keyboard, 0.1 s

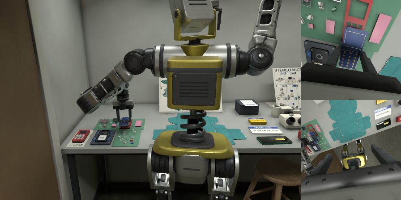R 257 34 1181, 0 100 0, 99 0 -17, 110. L -164 528 1269, 0 100 0, 100 0 -4, 54. Base. Camera 589, -1 31 95, 100 3 0

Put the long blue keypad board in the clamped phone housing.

L> a18 f1 s15 x5
